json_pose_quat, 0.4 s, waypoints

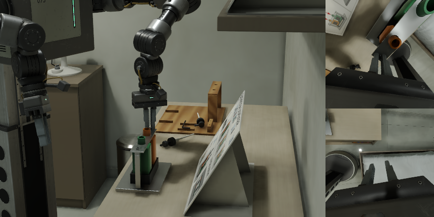R 453 -361 243, 28 -7 -96, 61 -76 23, 30. L 438 108 150, 0 0 -100, -62 -79 0, 9. Camera 1508 -1240 733, -58 76 -29, 80 60 -1
{"right": {"position": [0.453, -0.361, 0.243], "rotation": [0.080, 0.931, 0.336, 0.119], "gripper": 0.030}, "left": {"position": [0.438, 0.108, 0.150], "rotation": [0.002, -0.945, 0.326, 0.001], "gripper": 0.009}}

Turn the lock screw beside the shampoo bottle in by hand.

{"right": {"position": [0.454, -0.361, 0.243]}, "left": {"position": [0.439, 0.107, 0.150], "rotation": [0.002, -0.707, 0.707, 0.000], "gripper": 0.000}}
